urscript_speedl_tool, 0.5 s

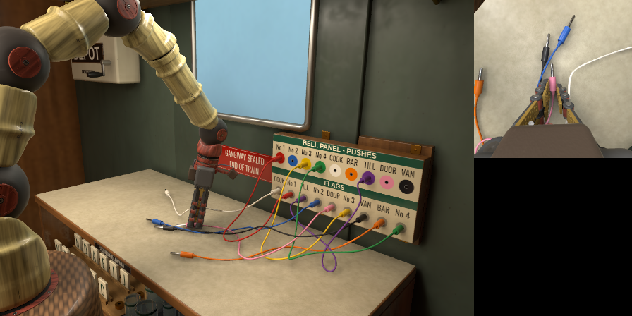R -120 461 1021, -20 98 -1, -5 0 100, 14. Base. Camera 486, 0 25 97, 100 -1 0

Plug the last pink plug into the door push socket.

speedl(in_tool([-0.003, -0.063, -0.204, -0.09, 0.01, 0.43]), a=5)
rq_move(255)
set_base([0.000, 0.000, 0.000])
